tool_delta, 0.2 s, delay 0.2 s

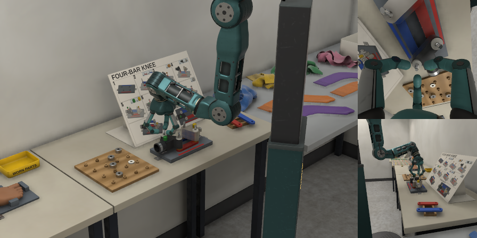R -66 972 1951, 1 100 1, -21 1 -98, 32, tips 0 -24 136, 21 12 136, -21 12 136. Base. Camera 1052, 0 42 91, 100 1 0

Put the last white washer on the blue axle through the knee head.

R461555489499500507501t500500500i501500501m499500501 B500500500
